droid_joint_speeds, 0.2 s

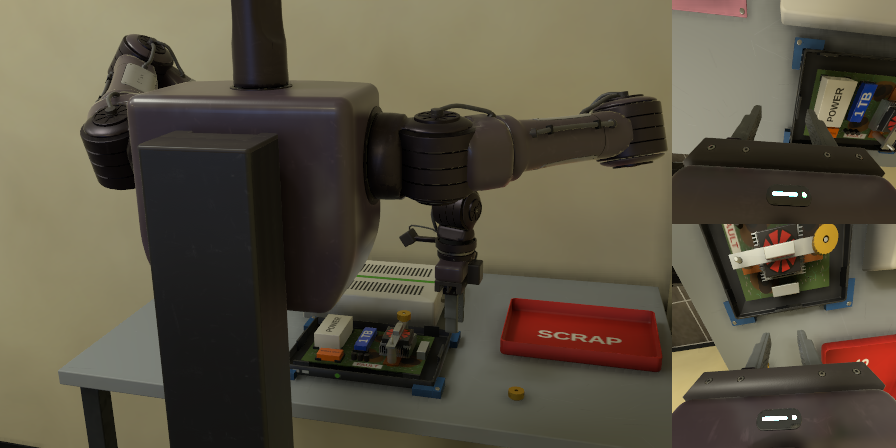R joints 94 56 -111 124 -74 -8 71, 367 -214 937, 0 0 -100, 100 -9 0, 38. L joints 111 26 -129 115 -56 5 -6, 400 111 939, 0 0 -100, -1 -100 0, 64. Torso joints 795. Base. Camera -855 -374 1503, 91 28 -30, 28 -96 -3

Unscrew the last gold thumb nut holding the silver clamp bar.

[0.08, -0.66, 0.00, -0.38, 0.07, 0.21, 2.34, 0.66, 0.02, 0.01, 0.02, 0.02, -0.02, 0.01, 0.01, 0.42, -0.010, 0.000, 0.000, 0.00]
